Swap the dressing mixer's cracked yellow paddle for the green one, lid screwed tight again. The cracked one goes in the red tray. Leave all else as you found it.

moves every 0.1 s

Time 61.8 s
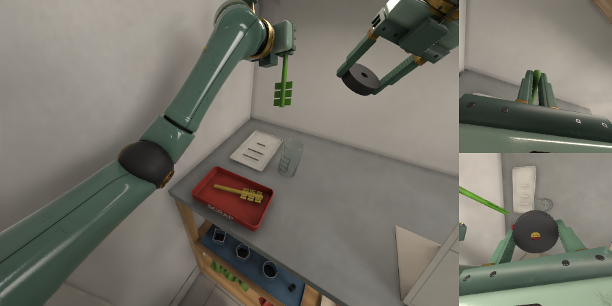C540 R570529343476589538591535476069e619502262 L544523383566526571575468442012e468555306

L505499498 B500500505
L504499498500501499500 B500500504
hold
L501499498
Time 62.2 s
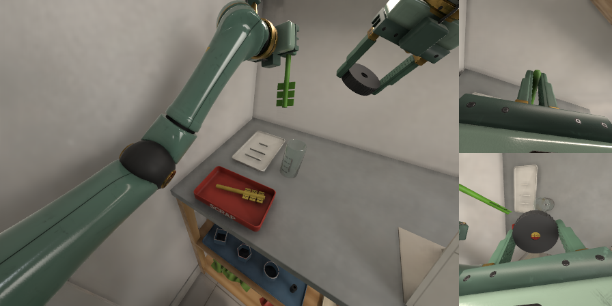C540 R570529343476589538591535476069e619502262 L546523382567525570574467441012e468555306

hold
hold
hold
L502506492504498501500
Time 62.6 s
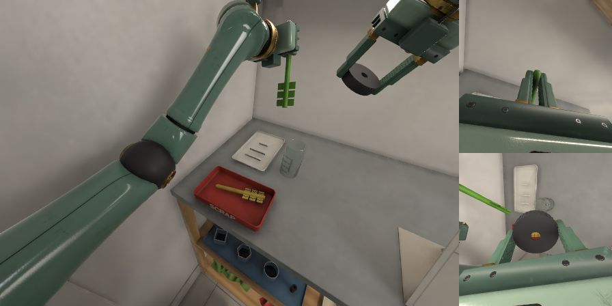C540 R570529343476589538591535476069e619502262 L546523382566525571574468441012e469555306

L505512484508497502500
L510517476514499501500
L516518470520502500500
L522516466525505497500
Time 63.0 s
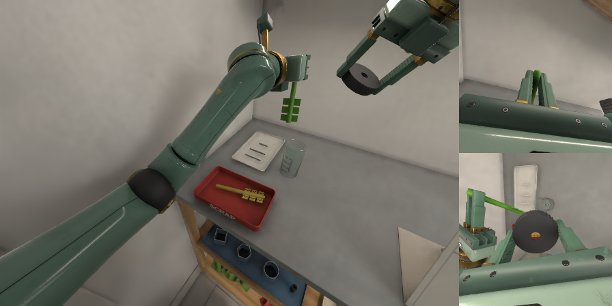C540 R570529343476589538591535476069e619502262 L551530371566508575575484436012e467569303

L525512465526509495500
L521512471522509495500
L515515479516507496500
L508517489509504498500e498519489
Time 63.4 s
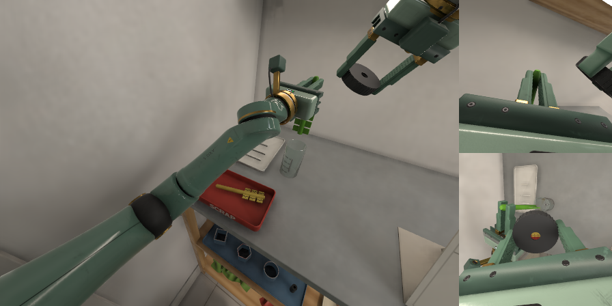C540 R570529343476589538591535476069e619502262 L560537360574484566567499425012e464583297

L502519496
L500516499
L500512500
L500506500
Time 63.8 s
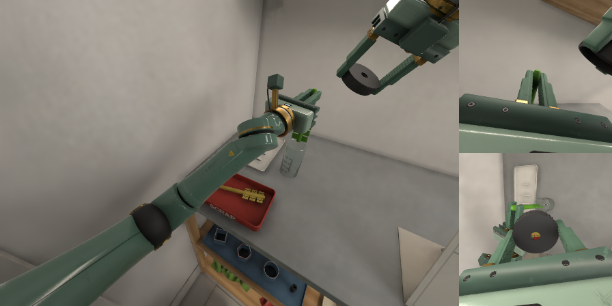C540 R570529343476589538591535476069e619502262 L560543360574483565566500425012e464587294

hold
hold
L500502500
L500505500
L500509501
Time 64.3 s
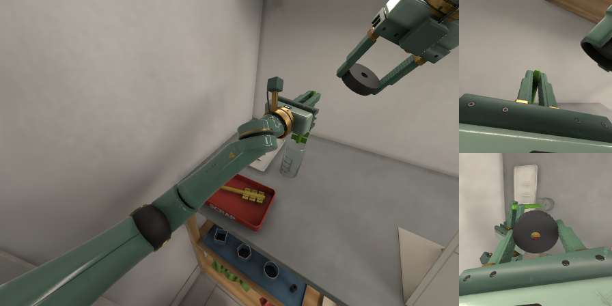C540 R570529343476589538591535476069e619502262 L560544360574483565566500425012e464588294

L500512501
L500517500
L500520499
L500521499
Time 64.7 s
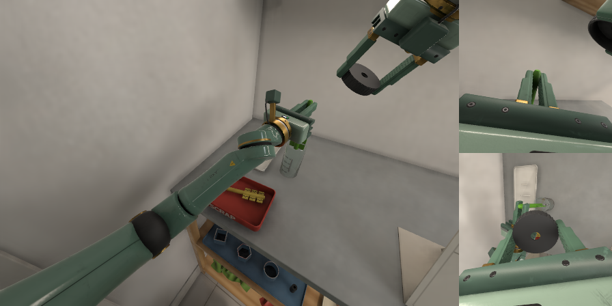C540 R570529343476589538591535476069e619502262 L560551360574483565566500425012e463592291

L500520500
L500517500
L500512499
L499506499
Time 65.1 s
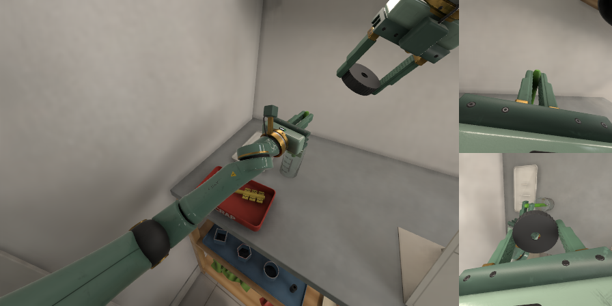C540 R570529343476589538591535476069e619502262 L560559360574483565566500425012e463595288

hold
hold
hold
L500501499
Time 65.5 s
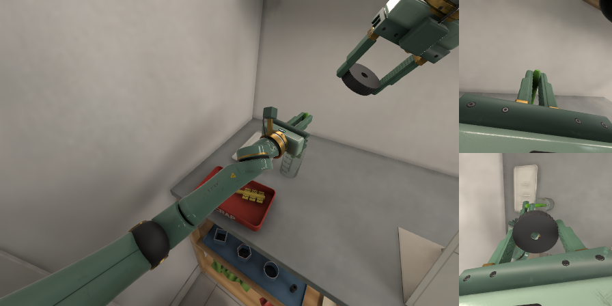C540 R570529343476589538591535476069e619502262 L560559360574483565566500425012e463595288

L500503499
L500504500
L500505500
L500505499
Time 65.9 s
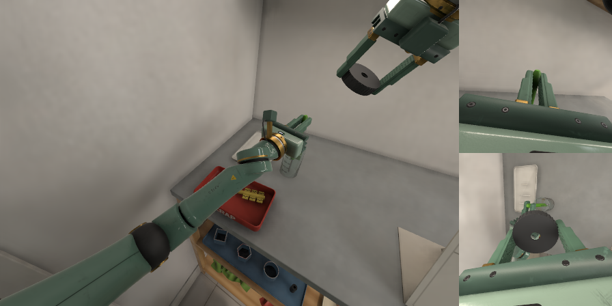C540 R570529343476589538591535476069e619502262 L560562361574483565566500425012e463596288

L500505499
L500505499
L500505499
L499505500
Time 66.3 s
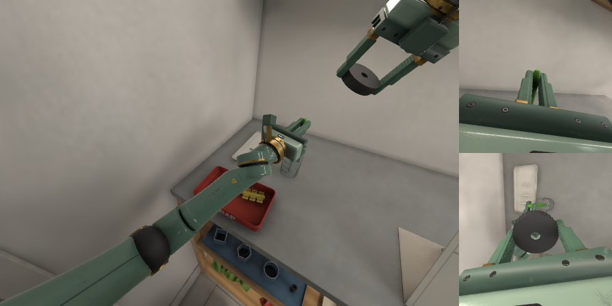C540 R570529343476589538591535476069e619502262 L560564360574483565566500425012e463597286

L499505500
L500506499
L500506499
L500505499
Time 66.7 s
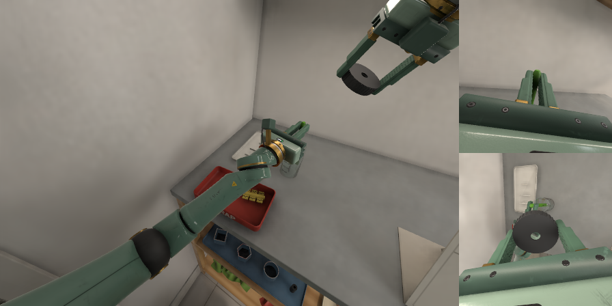C540 R570529343476589538591535476069e619502262 L560566360574483565566500425012e463598285

L499505499
L500505499
L500505500
L500505500
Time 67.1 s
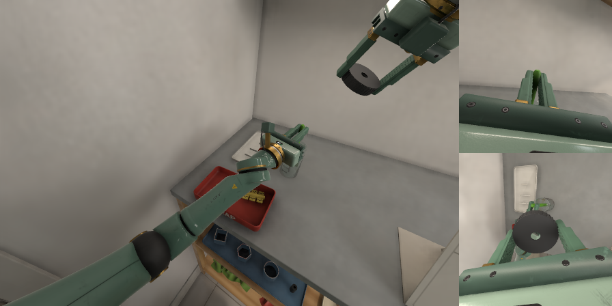C540 R570529343476589538591535476069e619502262 L560569360574483565566500425012e463599284

L499505499
L500505499
L500505499
L500505499
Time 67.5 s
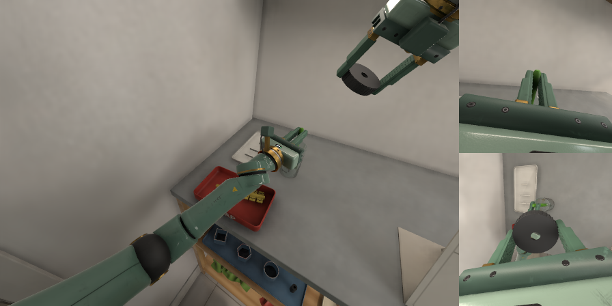C540 R570529343476589538591535476069e619502262 L560572360574483565566500425012e463600283

L499505500
L500505500
L500505499
L500505499
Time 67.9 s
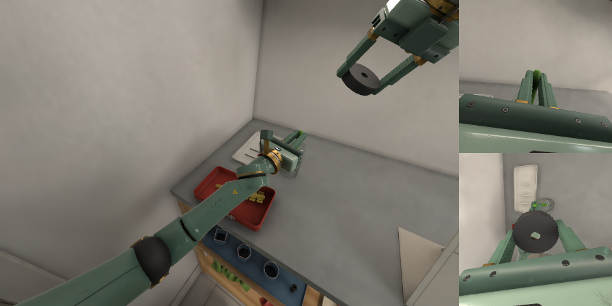C540 R570529343476589538591535476069e619502262 L560574360574483565566500425012e463601282

L499505499
L500505499
L500505500
L500505500
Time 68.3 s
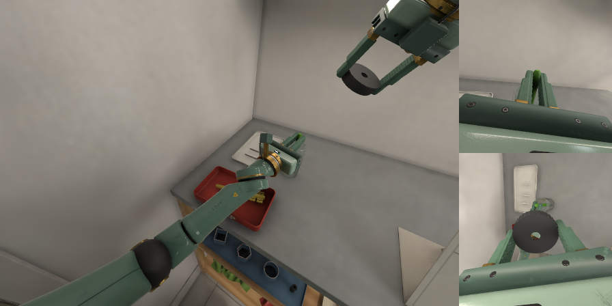C540 R570529343476589538591535476069e619502262 L560577360574483565566500425012e464602281

L499505499
L500499499
hold
hold
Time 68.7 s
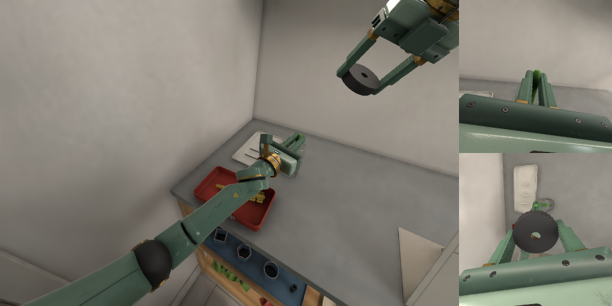C540 R570529343476589538591535476069e619502262 L560577360574483565566500425012e464602281

hold
hold
hold
L499499500500500500540
L499499500500500500540
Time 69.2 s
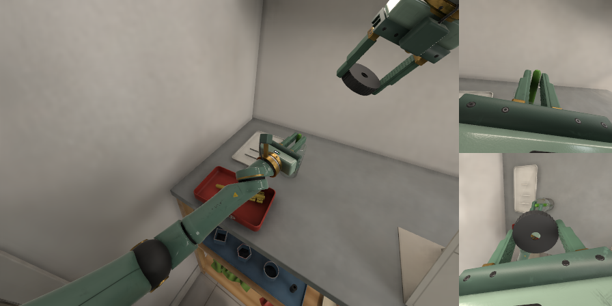C540 R570529343476589538591535476069e619502262 L560577360574483565566500425033e464602281

L500499499500500500540
L500500499500500500540
hold
hold
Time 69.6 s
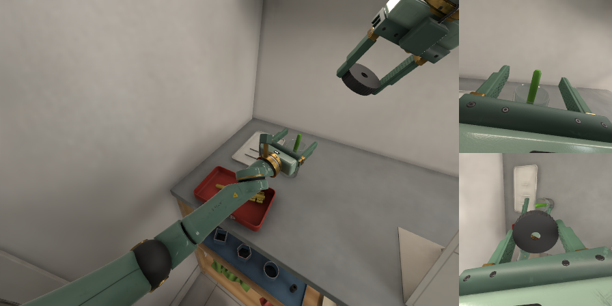C540 R570529343476589538591535476069e619502262 L560577360574483565566500425088e464602281

hold
L500501500499500501500
L500505500498499502500
R498504501498501499500 L500513500495497505500
R495512504494503498500 L501523501491495509500
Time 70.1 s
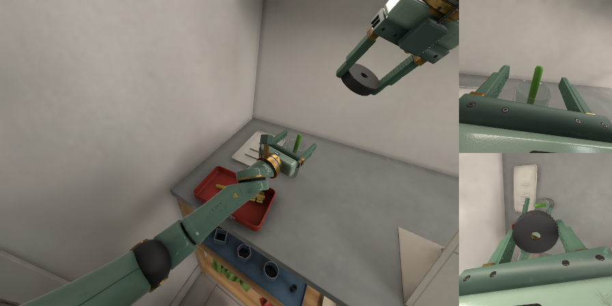C540 R570530343476590537591534475069e619502263 L560580361573488567568499426088e463602281

R491524507488505495500 L501531502487493513500
R489534508483506492500 L500536502485492514500
R488539509481506490500 L500536501485492514500e513499496
R487540511481506489500 L500533500486492513500
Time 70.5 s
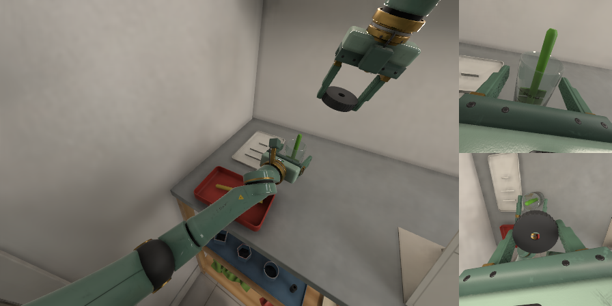C540 R566543346488598517591517462069e607501274 L560594362565516574576499434088e467601280

R487538515485505491500 L500524499490494510500
R487536521490503494500 L499514500494497506460
R489534523495502496500 L500506500497499503460
R491534522498501498500 L500502500499499502460
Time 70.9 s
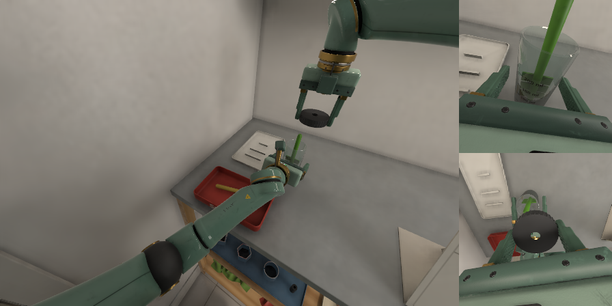C540 R560559355499600500589501455069e590508288 L560602362558530576579500439088e470600280

R494530516
R497525509 L500499499500500500500
R499515504 L500499499500500499460
R500506501 L500499499500500500490
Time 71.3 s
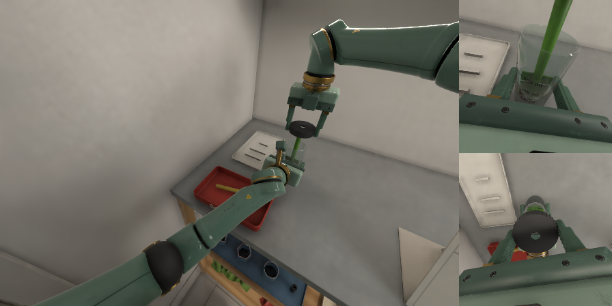C540 R558570360500600500589500455069e586515293 L560602362558531576580500439061e471600279

L500499499500500500490
L500499499500500500490
hold
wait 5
R499500499
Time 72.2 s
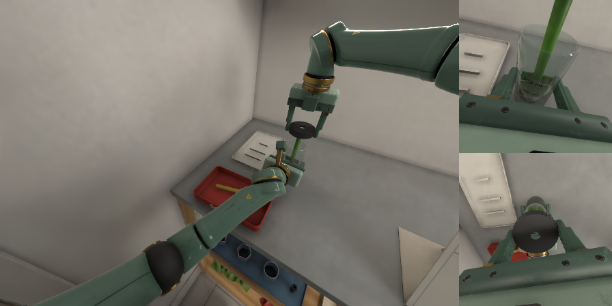C540 R558571360499600500589500455069e586515293 L560602361557531576580500439061e471600280

R499502499
R499503499
R499503498
R499503498
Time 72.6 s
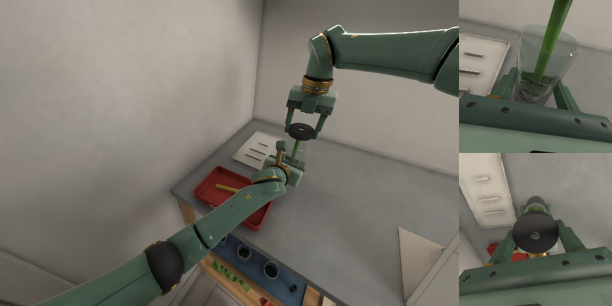C540 R558572359499600500589500455069e586515293 L560602361557531576580500439061e471600279

R499503498
R499503499
R500504499
R500505499
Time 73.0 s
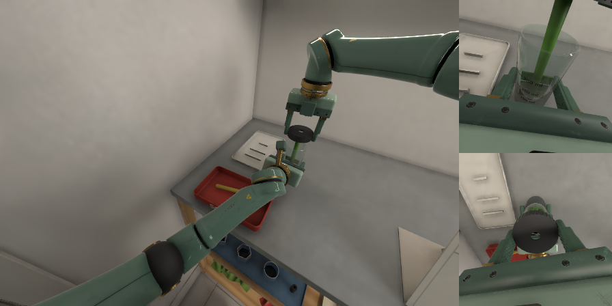C540 R558574359500600500589500455069e587516293 L560602361557531576580500439061e471600280

R500505499
R500504499
R500504499
R499504499
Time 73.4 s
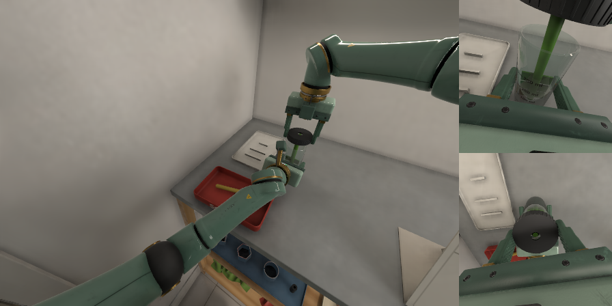C540 R558576359500600500589500455069e588517293 L560602361557531576580500439061e471600280

R499504499
R500504499
R500505499
R500505500
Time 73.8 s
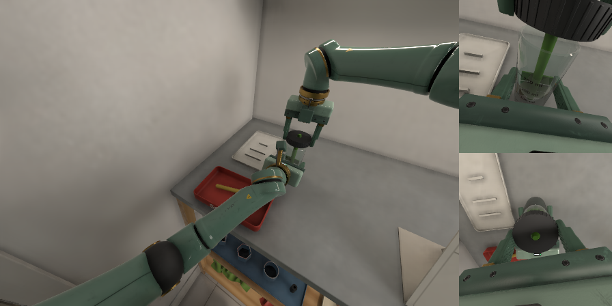C540 R558579359500600500589500455069e588518293 L560602361557531576580500439061e471600280

R500504500
R500504499
R500505499
R500505499
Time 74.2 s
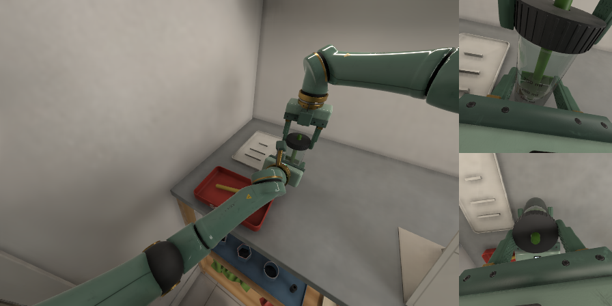C540 R558581359500600500589500455069e588520294 L560602361557531576580500439061e471600280

R499504499
R499504499
R500504499
R500505499
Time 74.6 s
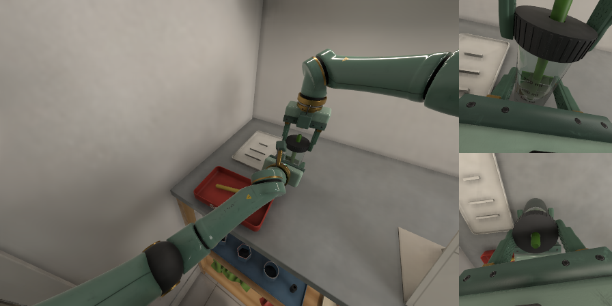C540 R558583359500600500589500455069e589520294 L560602361558531576580500439061e471600280

R499505499
R499503499
hold
hold
R499504499500508500500
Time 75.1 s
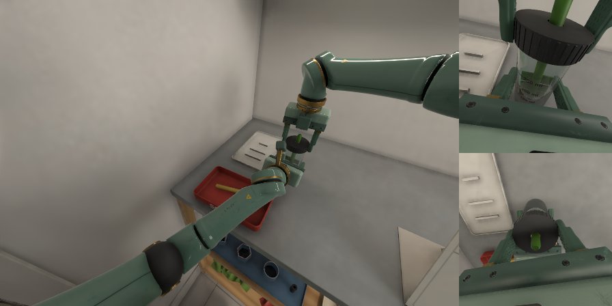C540 R558584360500600500589500454069e589521294 L560602362557531576580501439061e471600280

R499504499500519500500
R499505499499534500500
R499505499499547500500
R499505499500553500500
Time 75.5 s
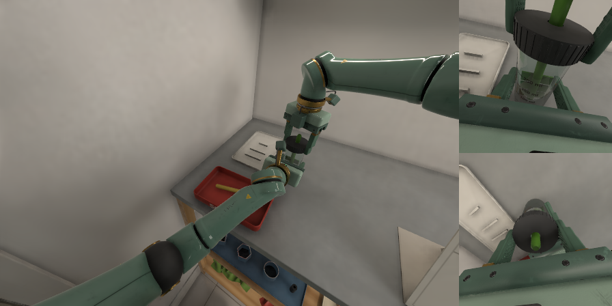C540 R558584360500600500551500414069e589521294 L560602362558531576579500439061e471600280

R499505499500554500500
R499505499499554500500 L500499500500500500500
R499505499499554500500e498499500
R499505499499555500500
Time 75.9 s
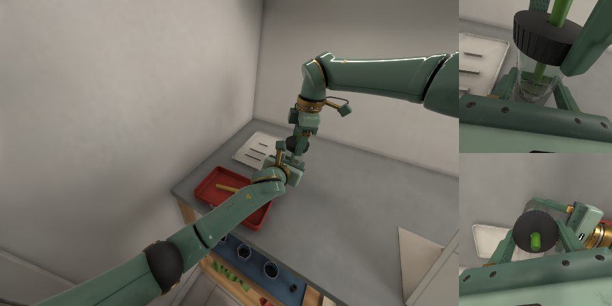C540 R558584360500600501483501401069e589521294 L560602362558531575579500439061e470600280

R499505499499555500500
R499505499499554500500
R499505499499554500500
R499505499499555500500
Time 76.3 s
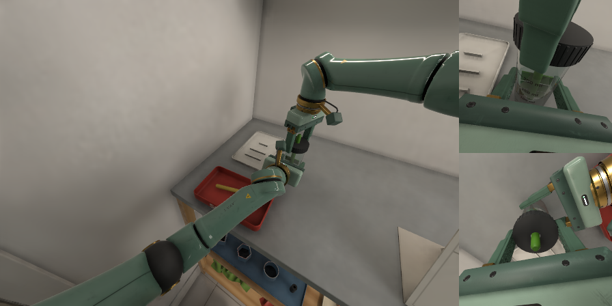C540 R558584360500600501412501453069e589520294 L560602362558531575579500439061e470600280

R499505499499555500500
R499505499499554501500
R499505499499554501500
R499505499499555501500
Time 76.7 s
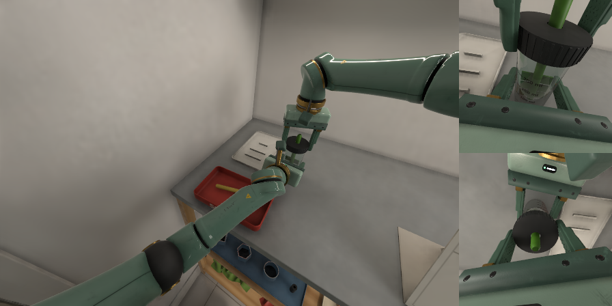C540 R558584360500600501402500521069e589521294 L560602362558531575579501439061e470600280

R499505499499555501500
R499505499499554501500
R499505499499555501500
R499505499499555501500
